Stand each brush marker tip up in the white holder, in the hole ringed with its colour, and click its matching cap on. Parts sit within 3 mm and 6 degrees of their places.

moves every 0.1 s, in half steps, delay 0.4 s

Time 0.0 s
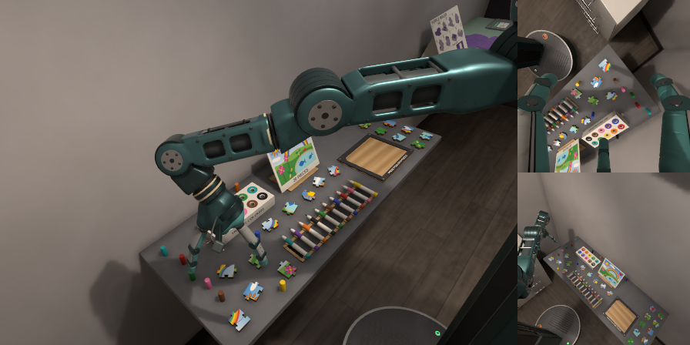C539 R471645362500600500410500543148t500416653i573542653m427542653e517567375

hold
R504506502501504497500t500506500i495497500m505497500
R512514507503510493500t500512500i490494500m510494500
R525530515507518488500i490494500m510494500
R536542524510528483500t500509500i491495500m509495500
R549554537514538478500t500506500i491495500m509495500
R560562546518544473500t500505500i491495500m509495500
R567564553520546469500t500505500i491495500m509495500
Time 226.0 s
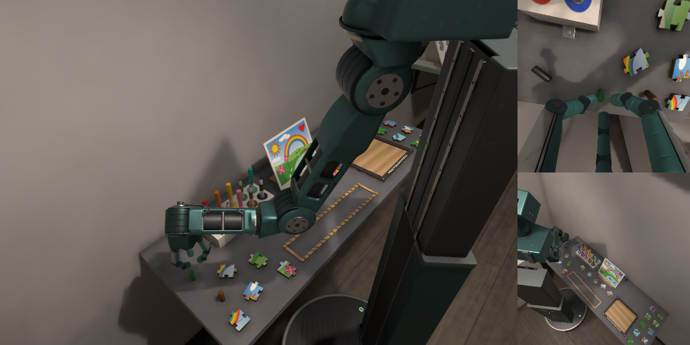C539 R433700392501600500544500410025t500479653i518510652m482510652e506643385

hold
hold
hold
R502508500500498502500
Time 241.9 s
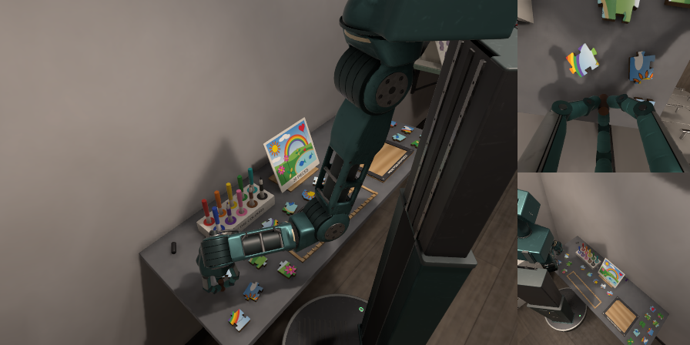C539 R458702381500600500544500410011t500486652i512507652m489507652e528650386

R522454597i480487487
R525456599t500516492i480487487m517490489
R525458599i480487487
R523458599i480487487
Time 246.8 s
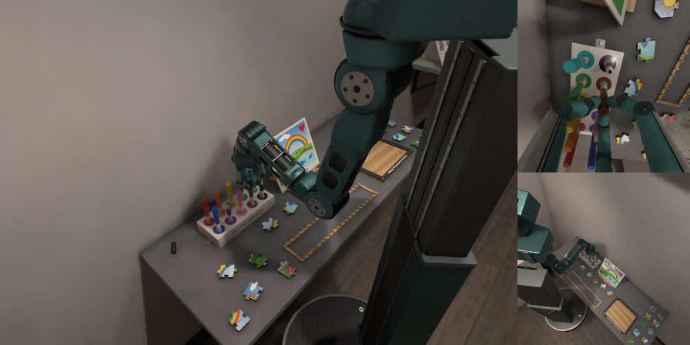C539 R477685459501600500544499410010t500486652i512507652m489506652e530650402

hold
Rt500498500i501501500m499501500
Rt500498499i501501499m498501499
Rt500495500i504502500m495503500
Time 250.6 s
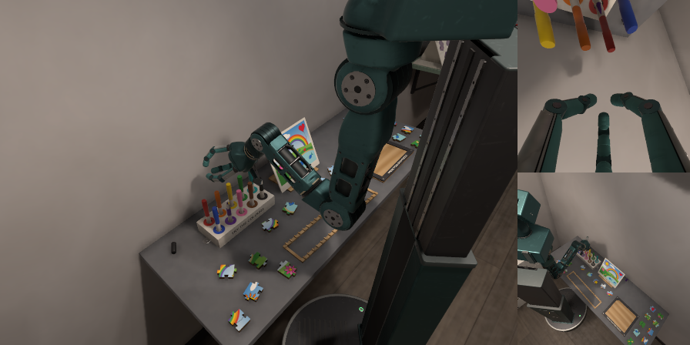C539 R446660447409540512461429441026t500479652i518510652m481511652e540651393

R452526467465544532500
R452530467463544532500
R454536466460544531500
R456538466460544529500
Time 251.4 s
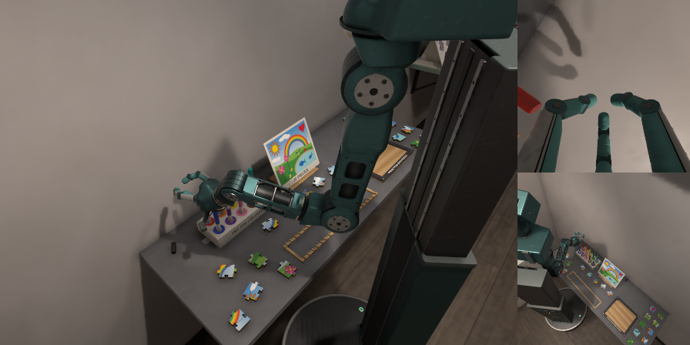C539 R426669434419517557484402507026t500479652i518510652m481511652e534651392

R470554470457544525500
R472554472456542523500
R477556473456542521500
R480556476456544521500
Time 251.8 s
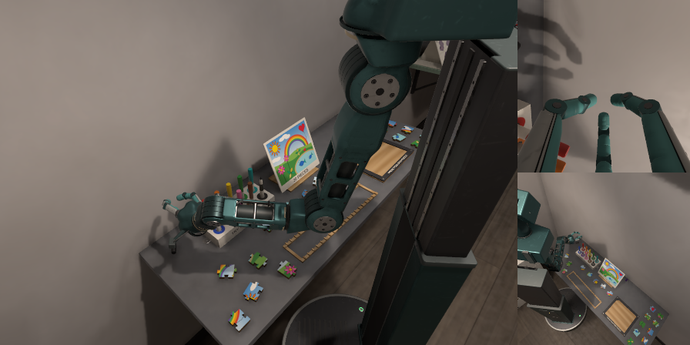C539 R419680428437522575510407536026t500479652i518510652m481511652e523649391

R481554480456544521500
R483550484455544519500
R488544486455542517500
R491538490455540517500
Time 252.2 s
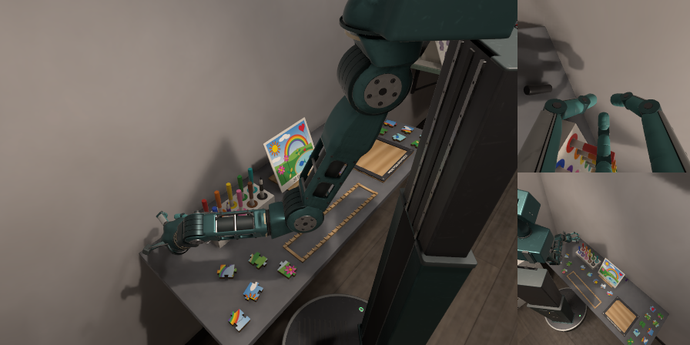C539 R414692422458537583539425554026t500479652i518510652m481511652e510645388

R494530493460536514500
R497522497468530510500
R498518499477520508500
R500518500486512503500
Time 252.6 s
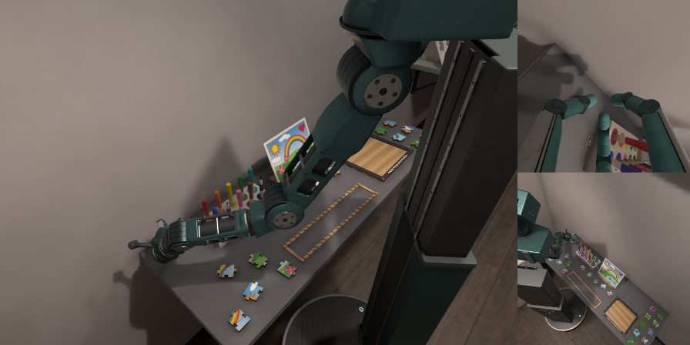C539 R412702419476558578565450557026t500479652i518510652m481511652e500640388

R500512500494506501500
R500504500
hold
hold
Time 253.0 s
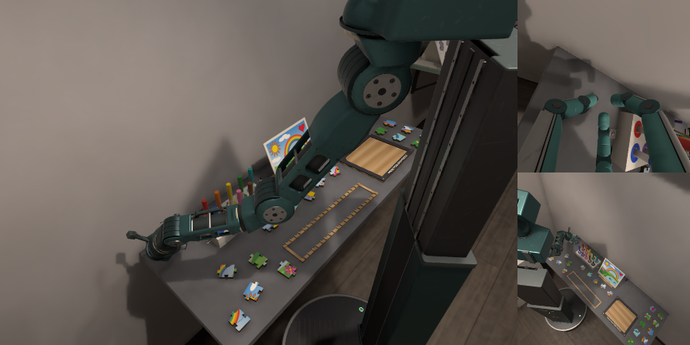C539 R412706418485570570577464553026t500479652i518510652m481511652e496637389

hold
R502510500
R502520500
R502530500
R500532500
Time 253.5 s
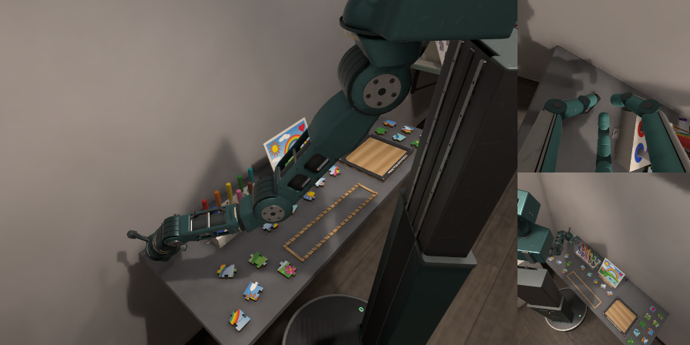C539 R412707418485571569577465553026t500479652i518510652m481511652e496637389

R500532500
R498524500
R500514500
R500506500
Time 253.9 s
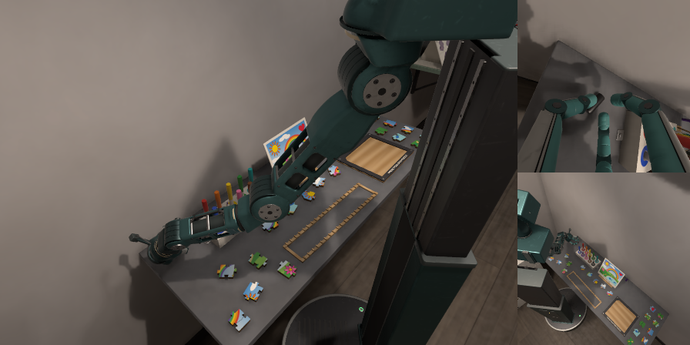C539 R412712418485571569577464553026t500479652i518510652m481511652e493635389

R502504500t500498500
Rt500501501i498499500m502499500
Rt500503501i496498500m504498500
hold
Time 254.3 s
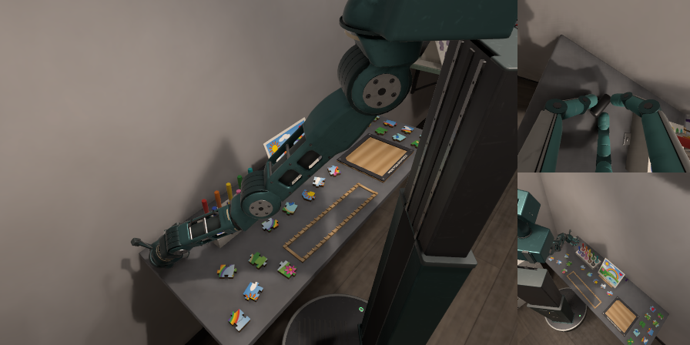C539 R412715418485571569577465553025t500480652i518510652m481511652e489632389

Rt500504500i496497500m504498500
Rt500500499i496497500m499500500
Rt500499500i496497500
Rt500499500i495497500
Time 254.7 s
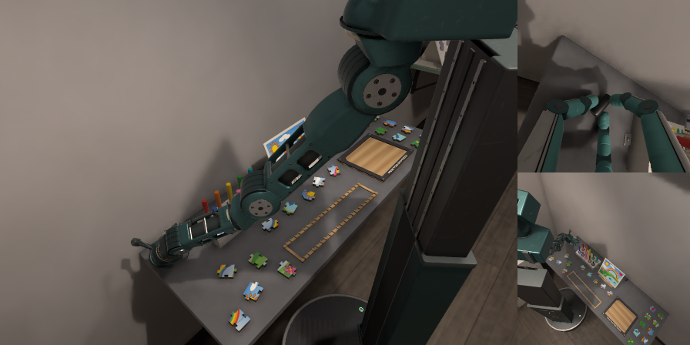C539 R411716418485571569577465553020t500483653i516509653m484509652e489632389

Ri495497500
Ri495497500
Rt500501500i498499499m501499500
Rt500504498i494497496m506497498
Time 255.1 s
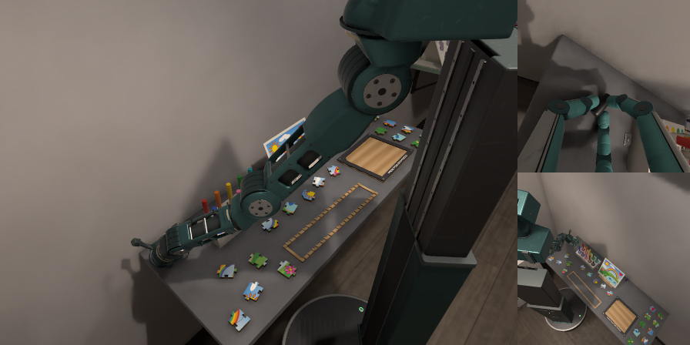C539 R412716418485571569577465553016t500483652i511506653m483510652e489632389

Rt500505498i493496495m507496497
hold
Rm505497498
hold
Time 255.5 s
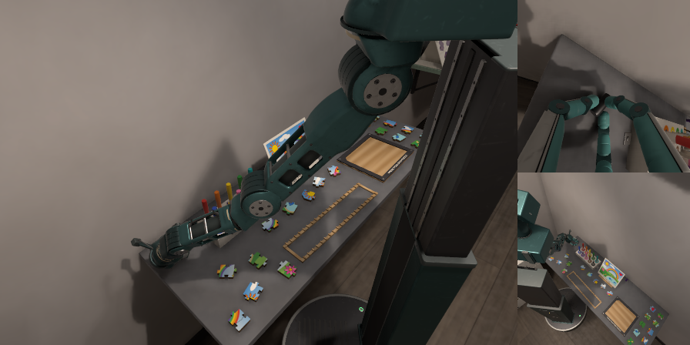C539 R412716418485571569577465553015t500483652i510506653m484509652e489632389

Ri494497497
hold
R500502500
R500494500
R500486500
R500476500i498498499m504498498
R500470500t500503499i502501501m503498498
R500472500
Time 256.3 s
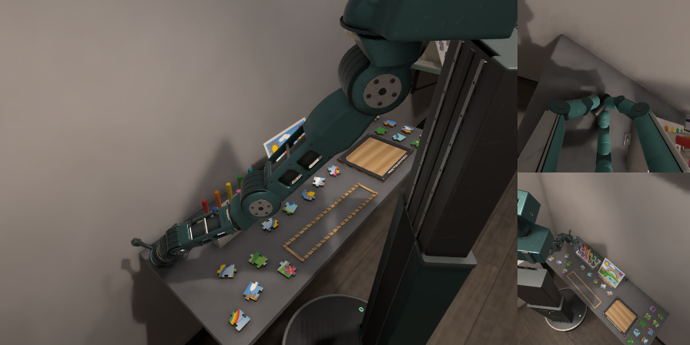C539 R412715418485571569577465553012t500484652i508505652m485509652e490633389

R500478500
R500488500t500502499i498499499m502498499
hold
hold
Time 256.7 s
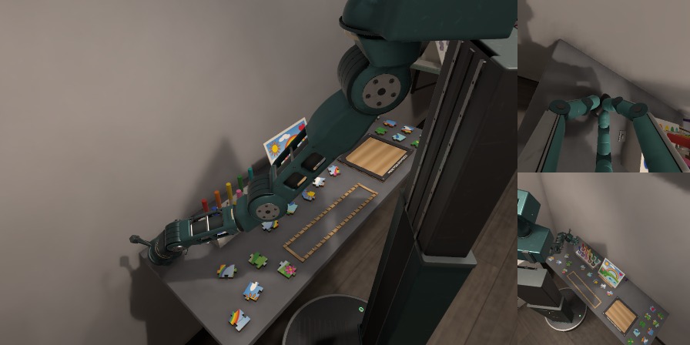C539 R412711418485571569577465553011t500484652i506504651m485509652e495636389

hold
hold
R500486500498502500500t500503499m503497499
R500472502
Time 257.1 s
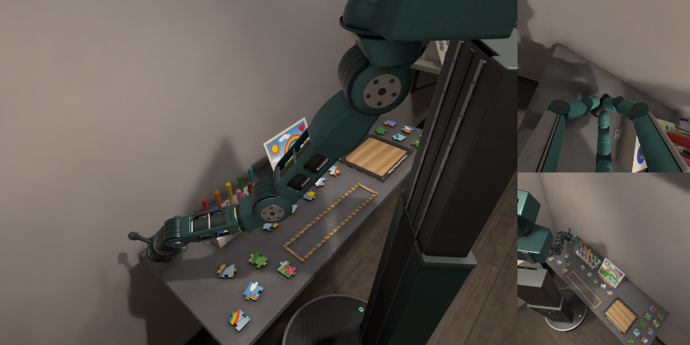C539 R412708418485571569577465553011t500484652i506504651m485509652e495637389

R501460504493508506500
R506452507486514510500i499500500m503497498
R507440513481518513500
R513436519477522514500m503497498
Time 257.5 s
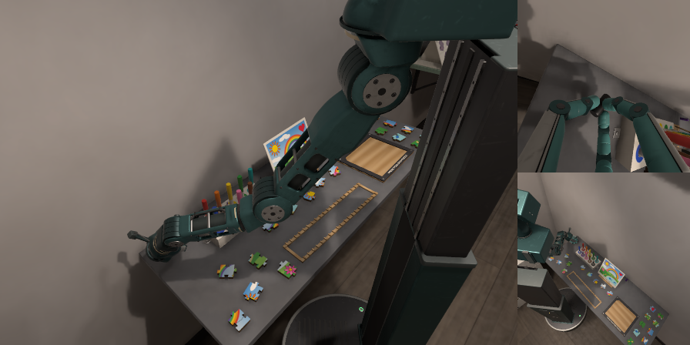C539 R412706418486571569578465552011t500484652i506503651m484509652e497638389

R519438528475524517500i498499499m504496498
R525442533475524517500t500505498i497498498m505496497
R533448539475524517500i496498498m505495497
R537452542475524517500m505495497
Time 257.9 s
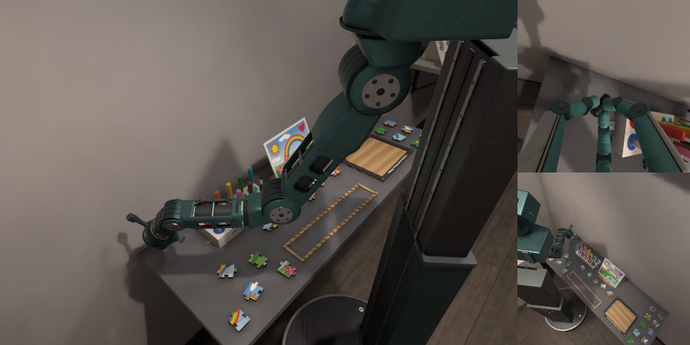C539 R413694420487579560586479546011t500484652i506504651m485509652e502641392

R545460547477526516500m505495498
R550462549477526516500i498498499m505495498
R554466552475524517500m505495498
R559470553475524517500i499499499m504495497
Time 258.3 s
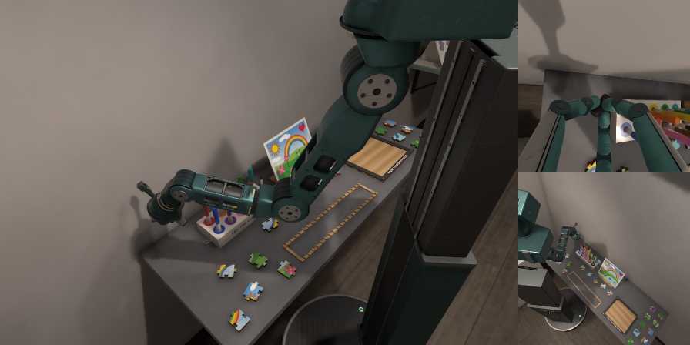C539 R420683428486587547594498533009t500484652i505503651m485509652e509644396

R565476554475524515500i498498499m505495497
R569480553477524514500m505495497
R573482552477524516500m504495497
R575484551475524517500m504495498
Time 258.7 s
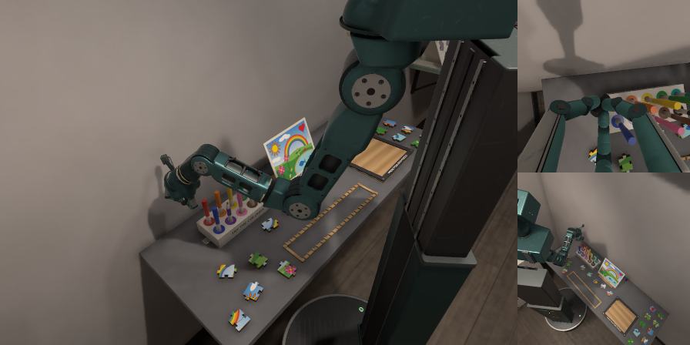C539 R431676438482592534598514515009t500484652i505503651m485509652e518647400

R577488551475524517500i499499499m504495498
R579492550475524517500t500504498i500499499m503496498
R580494546475524517500i499499499m504495497
R581496542475524515500t500505498m505495497
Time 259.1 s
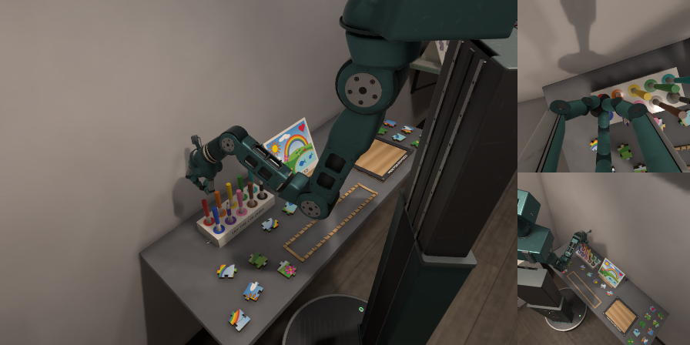C539 R446672448475595521596527494009t500484652i505503651m485509652e527649401

R578498540477524514500t500504498m504495497
R576500539477524514500t500505498m504495497
R572504533475524517500t500504499i499499500m504495498
R567508529475524517500i500499500m503496499
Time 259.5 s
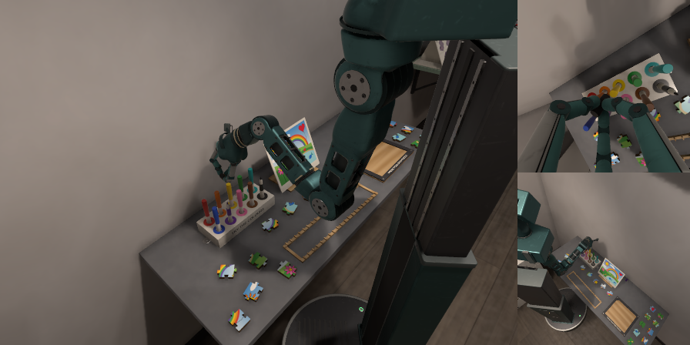C539 R462671458466594508589535472009t500484652i505503651m485509652e535650401

R562510526475524517500t500503499m503496499
R555512523475524515500m503496498
R546516517475524515500m503496498
R536518514477522514500m503496498
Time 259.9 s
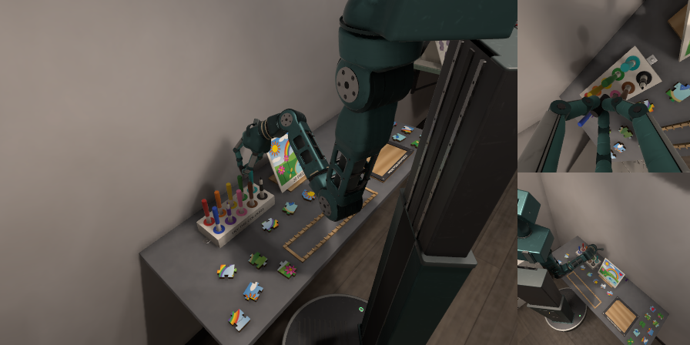C539 R477671465455589498578538451010t500484652i505503651m485509652e539651400

R525518508481520513500m503496498
R516518504484518510500m503496498
R506518500487512507500m503496498
R502516501493506504500m503496498
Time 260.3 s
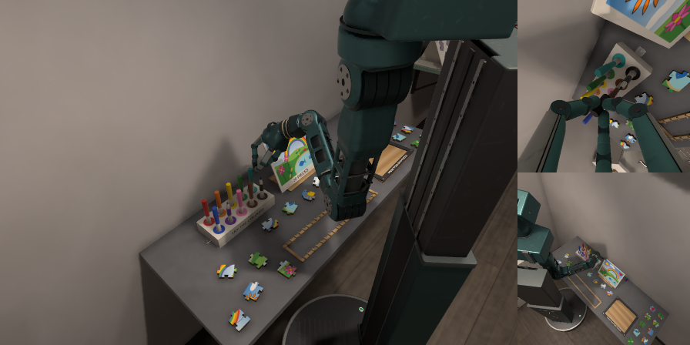C539 R487674468444582491564536432010t500484652i505503651m485509652e541651399

R500510500m503496498
R500504500m503496498
Rm503496498
Rm503496498
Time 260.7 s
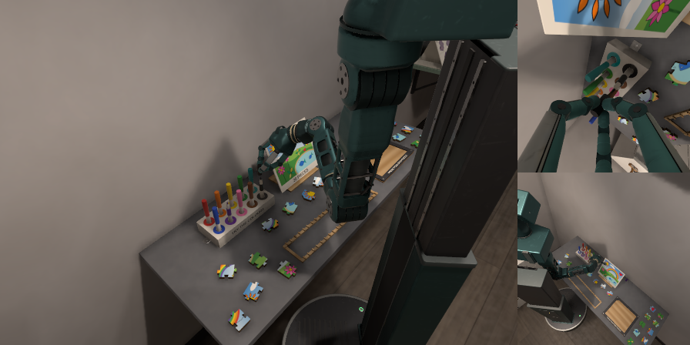C539 R489677469438578489555533423010t500484652i505503651m485509652e542651397

Rm503496498
Rm503496498
Ri500499500m503496498
Rm503496498
Rm503496498
R502502500501500498500m503496498
R502504500503500495500m503496498
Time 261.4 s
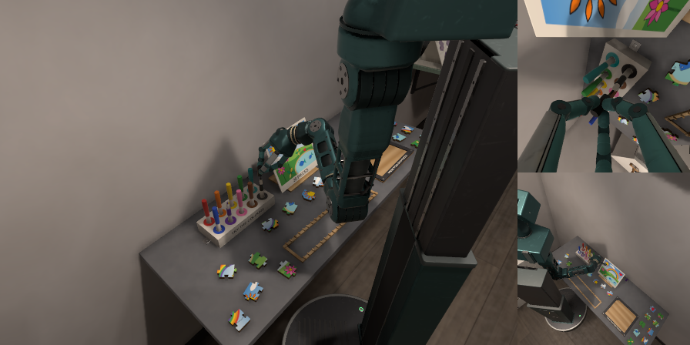C539 R489678469438578489555533423010t500484652i505503651m485509652e542651397

R500506500502500493500m503496498
R500508500502500493500m503496498
R500514500503500495500m503496498
R500520498m503496498
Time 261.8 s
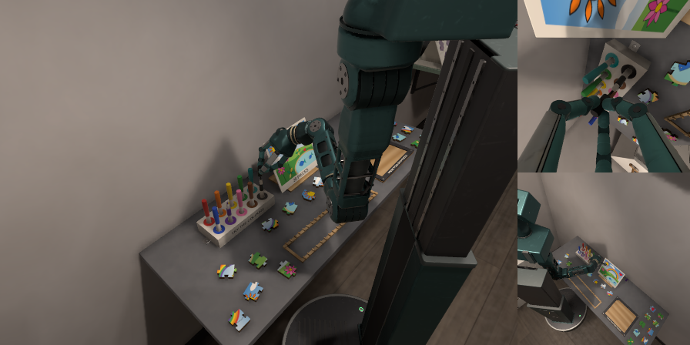C539 R489678469440579490556533424010t500484652i506503651m485509652e542651397

R500524498m503496498
R500524500m503496498
R500524500m503496498
R500520500m503496498
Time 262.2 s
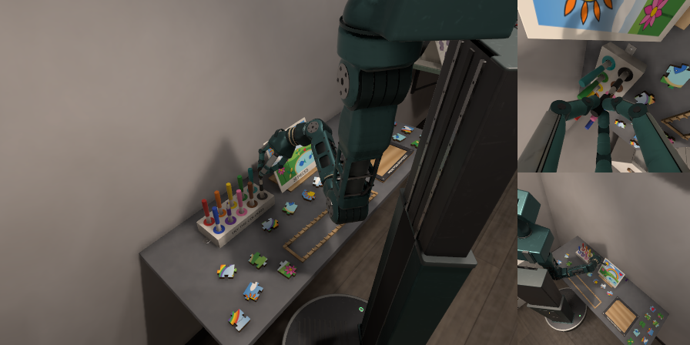C539 R489681469443581491557532424010t500484652i506503651m485509652e542651396

R500512500m503496498
Rm503496498
Rm503496498
Rm503496499
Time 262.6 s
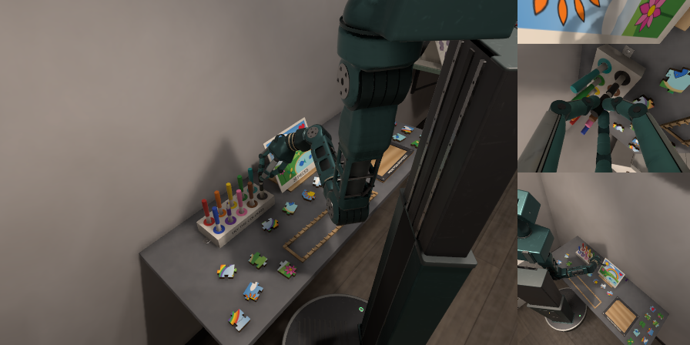C539 R489686469443581491557532424010t500484652i506503651m485509652e542651396

Rm502497499
Rt500501500m501499500
Rt500499500i501500500m500500499
Rt500498500i501501500m499501500
Rt500498499i502501500m498501499
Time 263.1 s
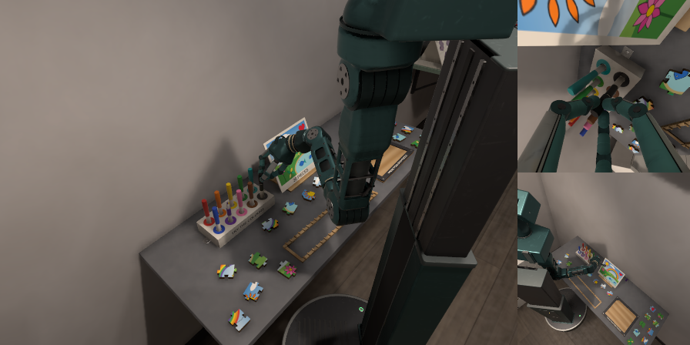C539 R489686469442581491557532424010t500484652i506503651m485509652e542651396

Rt500498500i503502500m498501500
Rt500495500i507504500m495503500
Rt500495500i512507501m495503500
Rm497502500
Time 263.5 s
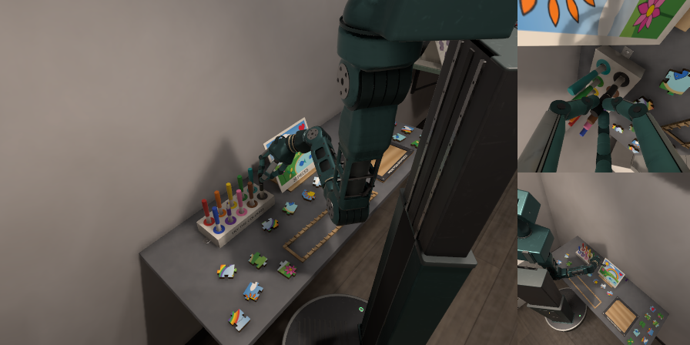C539 R489686469442581491557532424012t500483653i506504651m484510652e542651396

Ri508505501m500500501
R502498500m501499500
R504488501
R509476502
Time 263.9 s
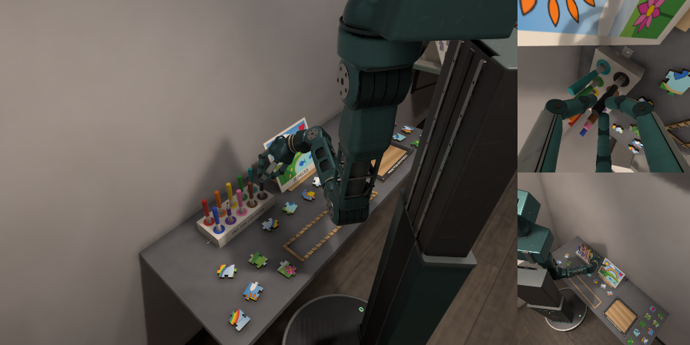C539 R489686469442581491557532424025t500478652i514508652m479512652e542651396

R515460502
R519454501500500498500
R515468500
R506488500
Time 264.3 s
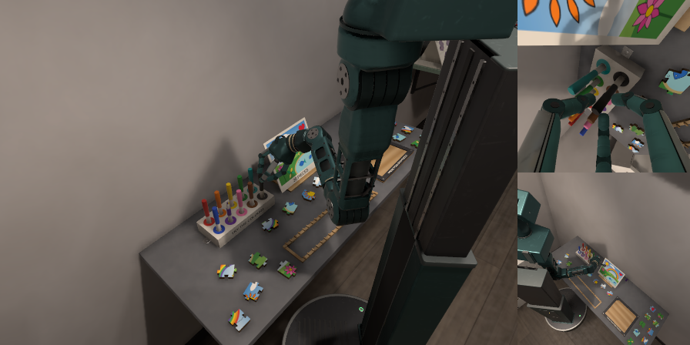C539 R490685469442581491557532424030t500477652i520511652m480512652e542651396

hold
hold
R498490500501496496500t500502500i498499500m502499500
R498482500506490490500t500503499i497498499m503498499
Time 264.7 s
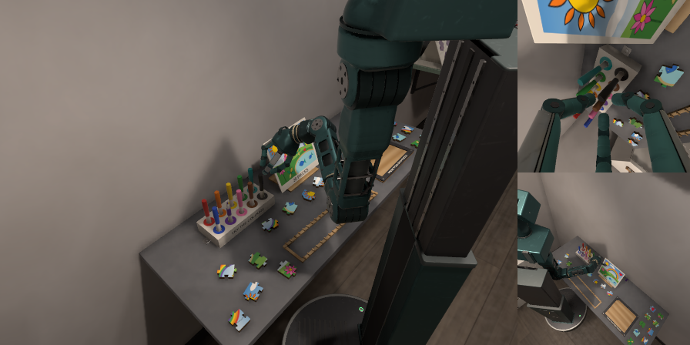C539 R493677469443582491557531424030t500477652i520511652m480512652e542651397

R492478500510482483500t500501500i499499500m501499500
R487480499512474474500t500502499i497498499m502499499
R481486497515466467500t500504499i495497498m505497498
R476492496517460463500t500501500i499499500m501500500
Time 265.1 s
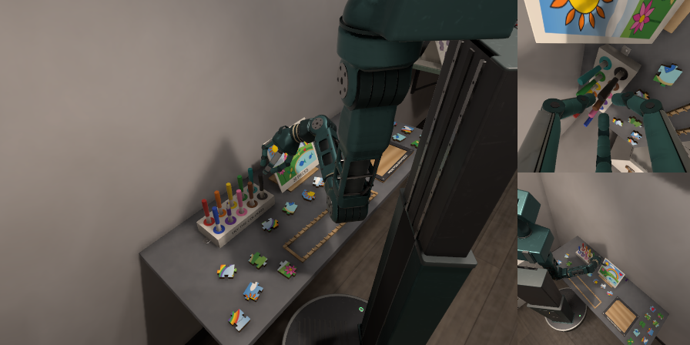C539 R493676469445583491559531425028t500478652i519511652m481511652e542651399

R472496495519458460500t500503499i496498498m504498498
R472496495519460460500t500497502i503502502m497502502
R478506495518464465500t500498501
R486518495514470472500
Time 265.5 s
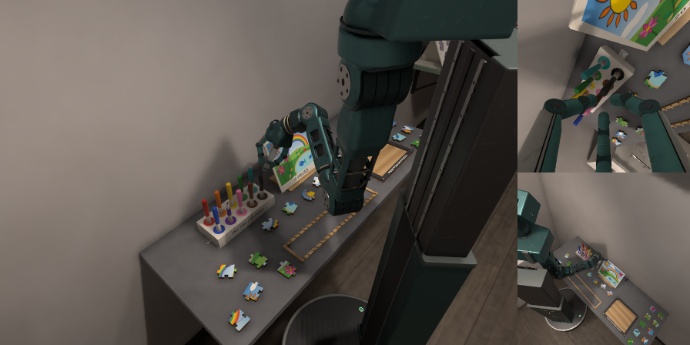C539 R490673469464593490578524442020t500481651i515509651m484509651e538650407

R495526497510480481500
R498524499506490490500
R500516498501496496500
hold
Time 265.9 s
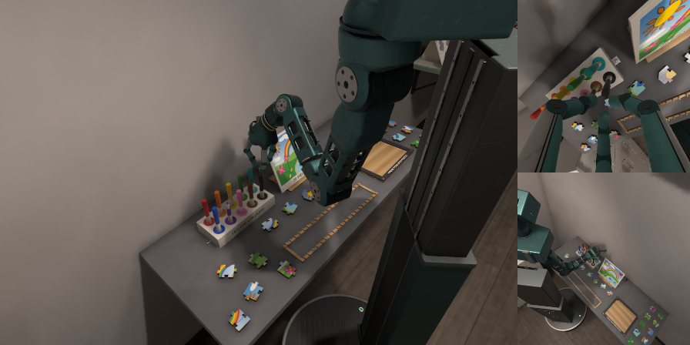C539 R486674468493600497595506468024t500480652i517510652m482510652e532648412

hold
hold
hold
R500508500
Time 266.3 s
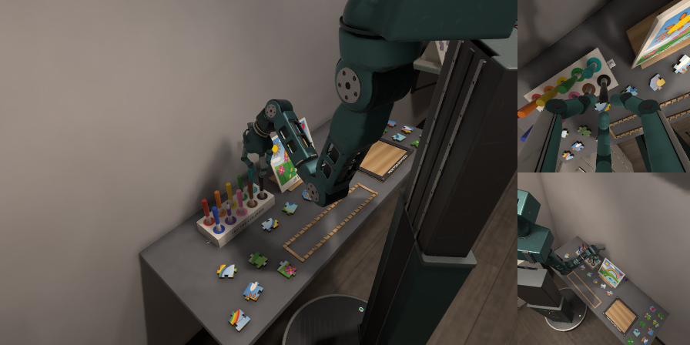C539 R486678468500600500597500476025t500479652i518510653m482511652e532648411

R500518500502500501500
R500526500
R500528500
R500526500
R500522500
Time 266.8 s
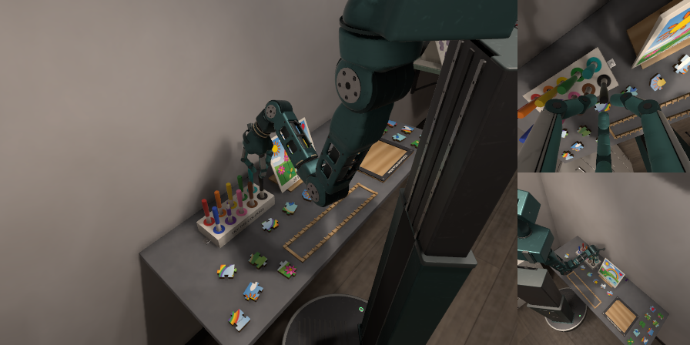C539 R486680468500600500597500475025t500479652i518510653m482511653e532648410

R500514500
hold
hold
Rt500503500i497498500m502499500
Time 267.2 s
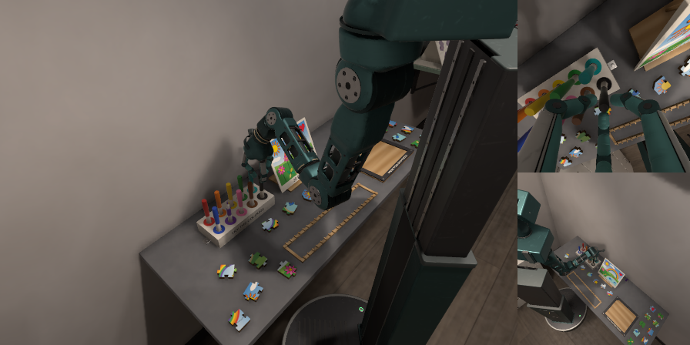C539 R486685468499600501597501476025t500479652i518510653m482511653e533649408

Rt500505500i495497500m504497500
hold
Rt500505500i495497500m505497500
Rt500505500i495497500m505497500
Rt500503500i497498500m502499500
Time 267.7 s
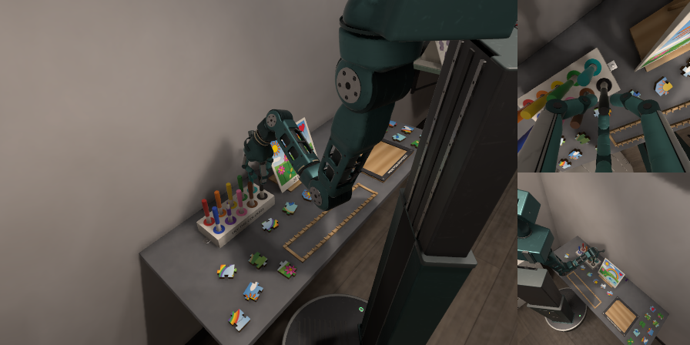C539 R486686468499600501597501476021t500482652i516509653m483510653e533649408

Rt500505497i492495495m508495495
Rt500511494i484491490m515491490
R500500500t500516491i479488485m521488486
hold
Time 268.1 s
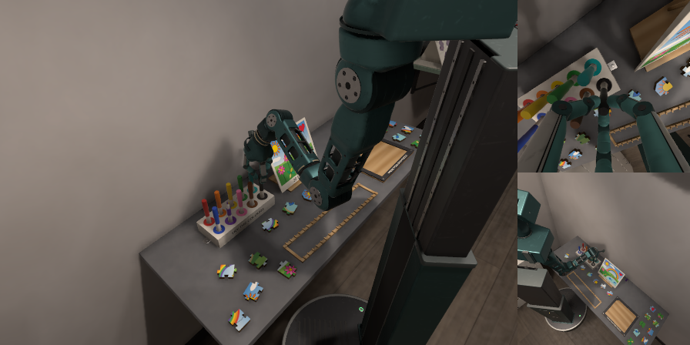C539 R486686468499600501597501476014t500485653i512507654m486508654e533649408

Ri481489488m519489488
Ri482490488
hold
Rt500518490i479488485m522487485
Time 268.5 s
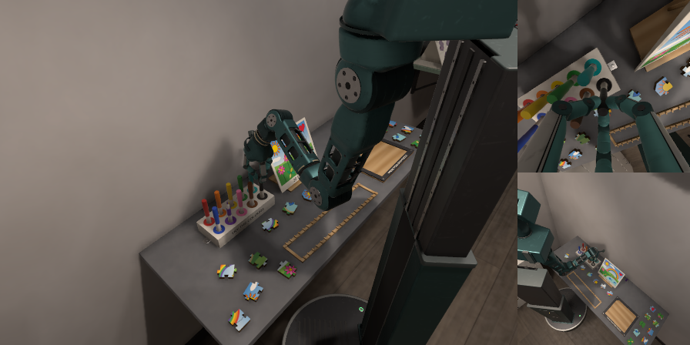C539 R486686468499600501597501476011t500486652i510506652m487507652e533649408

R500502502496500501500t500522487i474485480m527484480
R501504504495500503500t500522486i473485479m528483479
R501508504
R500512502497500503500t500522486
R502512500
R502508500
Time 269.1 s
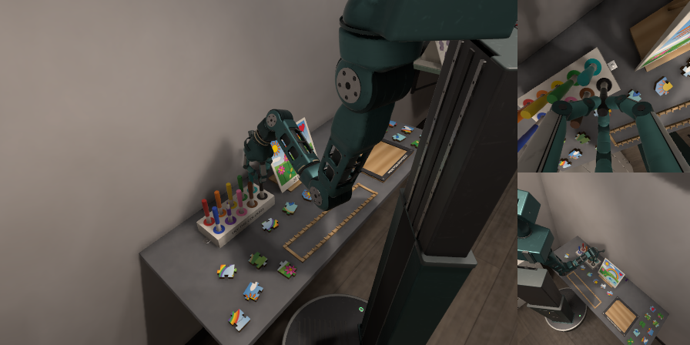C539 R486686468499600499597501475010t500486652i510506652m487507652e533649409

R500500498
R500494498
R498490500
R500490500i474485480m528483478
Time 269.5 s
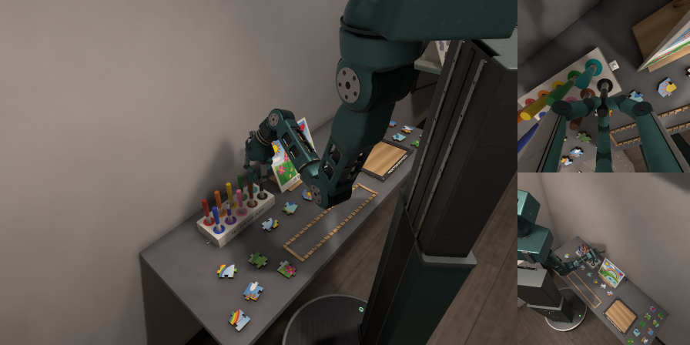C539 R486687469497600497597503475010t500487651i510506651m487507652e533649409

hold
R502498500
hold
hold
